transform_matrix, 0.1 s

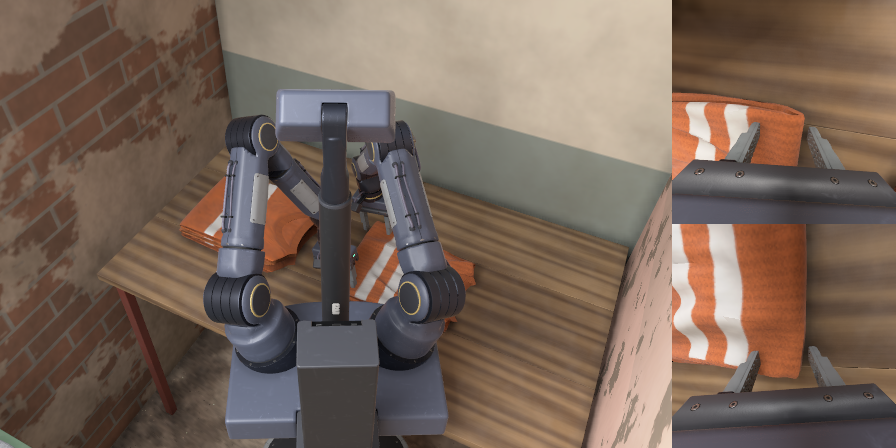R 529 -135 39, -9 -16 -98, 46 87 -19, 63. L 335 -23 38, -9 -17 -98, 46 87 -19, 62. Base. Camera -740 14 1340, 70 -2 -71, -2 -100 0
right matrix: -0.882 0.462 -0.089 0.529 0.471 0.867 -0.165 -0.135 0.001 -0.187 -0.982 0.039; gripper: 0.063
left matrix: -0.883 0.460 -0.089 0.335 0.469 0.867 -0.168 -0.023 0.000 -0.190 -0.982 0.038; gripper: 0.062
base: 0.000 0.000 0.000

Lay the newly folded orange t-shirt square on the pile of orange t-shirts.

right matrix: -0.878 0.470 -0.088 0.529 0.478 0.861 -0.172 -0.136 -0.005 -0.193 -0.981 0.030
left matrix: -0.883 0.460 -0.088 0.335 0.469 0.867 -0.169 -0.023 -0.001 -0.190 -0.982 0.030
